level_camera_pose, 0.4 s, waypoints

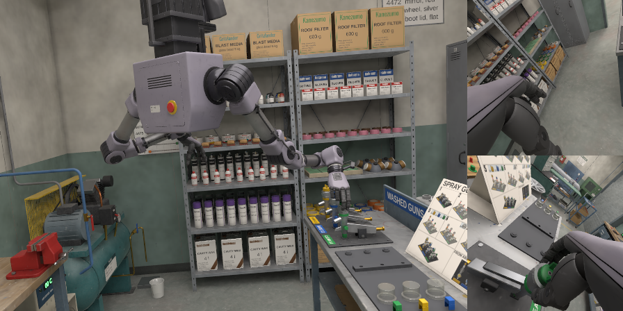R 416 436 1506, 0 100 0, -6 0 -100, 38, tips 15 19 125, 23 72 125, 5 72 125, -12 43 56, -28 40 51. L -211 260 1903, 0 100 0, -64 0 -77, 96, tips 15 12 123, 26 -105 124, 5 -106 125, -16 -106 122, -40 -102 103. Base. Camera 583, -1 13 99, 100 8 0
R604609626500600500494500400038t500500500i500500500m500500500r500500500l500500500 L447565726500600500436500423096t500500500i500500500m500500500r500500500l500500500 B500500500

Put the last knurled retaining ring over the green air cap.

R604609626500600500497500400039t500499500i500501500m500501500
